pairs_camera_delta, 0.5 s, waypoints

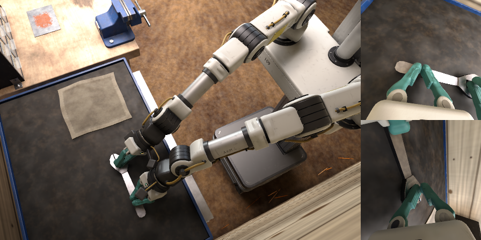R -178 126 805, -72 64 24, -41 -11 -91, 0. L -124 223 767, -67 62 42, -50 -79 37, 0. Camera 813, 3 -44 -90

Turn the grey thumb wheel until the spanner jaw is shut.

R: position x=-4 y=-5 z=+7 rotation rx=+0.0 ry=+0.5 rz=+0.1 | L: position x=+0 y=+3 z=+5 rotation rx=+0.4 ry=+0.3 rz=-0.1
